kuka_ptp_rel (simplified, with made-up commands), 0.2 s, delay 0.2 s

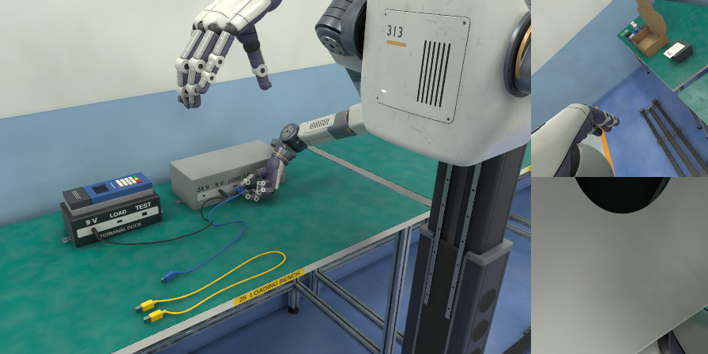R joints -46 11 59 76 101 -61 101, 91 -603 45, 98 -17 -14, -10 26 -96, 4, tips 14 37 124, 23 55 126, 7 56 125, -10 43 56, -22 42 51. L joints 116 14 -86 111 -99 95 -84, 449 -45 526, 0 0 -100, -100 0 0, 96, tips 15 12 123, 21 -106 124, 4 -106 125, -13 -107 122, -28 -104 102. Torso joints 858. Base. Camera 742 472 677, -51 -75 -43, -82 57 -1

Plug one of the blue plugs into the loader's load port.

R: PTP_REL {A1 0.24, A2 0.51, A3 0.07, A4 -0.80, A5 0.14, A6 -0.20, A7 -0.23}
R: GRIP(0.0)
L: PTP_REL {A1 0.01, A2 -0.10, A3 -0.01, A4 -0.08, A5 0.00, A6 0.02, A7 0.01}
